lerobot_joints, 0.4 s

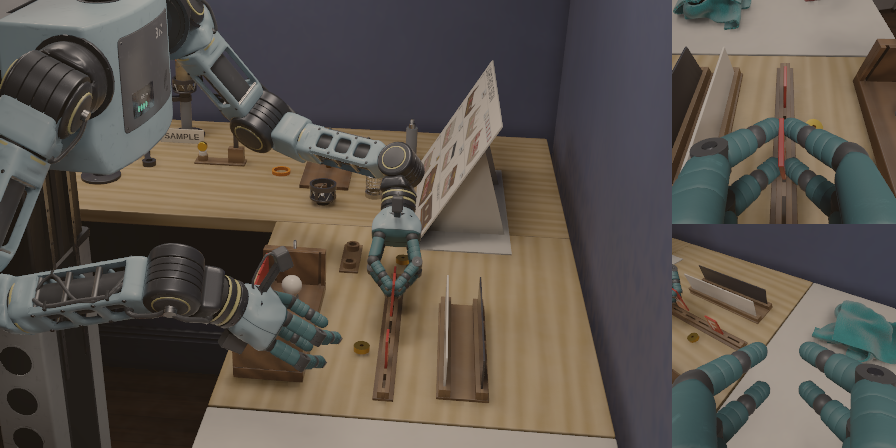R joints -24 34 26 122 74 -62 51, 451 -320 207, 67 47 -57, 57 -82 0, 24, tips 19 -20 131, 19 20 131, -19 20 131, -19 -20 131. L joints 26 22 -33 80 76 -68 22, 502 37 94, 7 -76 -65, -100 -9 0, 0, tips 18 5 131, 19 -10 131, -19 -8 130, -19 7 130. Torso joints 788. Base. Camera 669 -1361 895, -17 88 -44, 98 19 1
{"right_j1.pos": -23.7, "right_j2.pos": 33.8, "right_j3.pos": 26.5, "right_j4.pos": 122.4, "right_j5.pos": 74.5, "right_j6.pos": -62.2, "right_j7.pos": 50.8, "right_grip.pos": 22, "right_thumb_x.pos": 18.6, "right_thumb_y.pos": -20.5, "right_thumb_z.pos": 130.8, "right_index_x.pos": 18.6, "right_index_y.pos": 19.8, "right_index_z.pos": 130.9, "right_middle_x.pos": -18.6, "right_middle_y.pos": 20.2, "right_middle_z.pos": 130.8, "right_ring_x.pos": -18.6, "right_ring_y.pos": -19.9, "right_ring_z.pos": 131.0, "left_j1.pos": 25.7, "left_j2.pos": 21.7, "left_j3.pos": -32.9, "left_j4.pos": 79.6, "left_j5.pos": 76.0, "left_j6.pos": -68.3, "left_j7.pos": 22.0, "left_grip.pos": 0, "left_thumb_x.pos": 18.5, "left_thumb_y.pos": 5.5, "left_thumb_z.pos": 131.4, "left_index_x.pos": 18.6, "left_index_y.pos": -9.5, "left_index_z.pos": 131.3, "left_middle_x.pos": -18.6, "left_middle_y.pos": -8.4, "left_middle_z.pos": 130.4, "left_ring_x.pos": -18.6, "left_ring_y.pos": 7.0, "left_ring_z.pos": 130.2, "t1.pos": 788.5, "forward.pos": 0.0, "left.pos": 0.0, "turn_left.pos": 0.0}

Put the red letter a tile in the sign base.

{"right_j1.pos": -23.7, "right_j2.pos": 33.8, "right_j3.pos": 26.5, "right_j4.pos": 122.5, "right_j5.pos": 74.4, "right_j6.pos": -62.2, "right_j7.pos": 50.8, "right_grip.pos": 22, "right_thumb_x.pos": 18.6, "right_thumb_y.pos": -20.5, "right_thumb_z.pos": 130.7, "right_index_x.pos": 18.6, "right_index_y.pos": 19.9, "right_index_z.pos": 130.9, "right_middle_x.pos": -18.6, "right_middle_y.pos": 20.3, "right_middle_z.pos": 130.8, "right_ring_x.pos": -18.6, "right_ring_y.pos": -20.0, "right_ring_z.pos": 130.9, "left_j1.pos": 19.5, "left_j2.pos": 27.1, "left_j3.pos": -33.0, "left_j4.pos": 103.8, "left_j5.pos": 71.4, "left_j6.pos": -70.4, "left_j7.pos": 39.7, "left_grip.pos": 0, "left_thumb_x.pos": 18.5, "left_thumb_y.pos": -3.7, "left_thumb_z.pos": 127.4, "left_index_x.pos": 18.6, "left_index_y.pos": 5.5, "left_index_z.pos": 125.3, "left_middle_x.pos": -18.6, "left_middle_y.pos": 3.1, "left_middle_z.pos": 125.1, "left_ring_x.pos": -18.6, "left_ring_y.pos": -3.8, "left_ring_z.pos": 124.8, "t1.pos": 788.4, "forward.pos": 0.0, "left.pos": 0.0, "turn_left.pos": 0.0}
